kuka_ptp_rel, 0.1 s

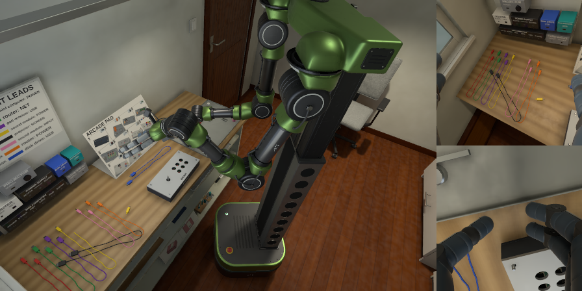R joints 9 -10 89 -23 -49 -139, 419 -302 81, -5 5 -100, -77 64 7, 32, tips 0 -25 144, 12 25 146, -12 24 146. L joints 0 8 133 34 -98 69, 597 166 522, 85 5 -53, -16 -93 -34, 126, tips 0 75 145, 12 -75 147, -12 -74 146. Torso joints 825. Base. Camera 372 811 1184, -8 -69 -72, -100 4 7

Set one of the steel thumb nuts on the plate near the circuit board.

R: PTP_REL {A1 4.64, A2 0.55, A3 -0.87, A4 2.59, A5 2.03, A6 -4.97}
R: GRIP(12.2)
R: SET_thumb({thumb_x 0.0, thumb_y 9.6, thumb_z -3.7})
R: SET_index({index_x 0.0, index_y -8.3, index_z -2.3})
R: SET_middle({middle_x 0.0, middle_y -7.5, middle_z -2.3})
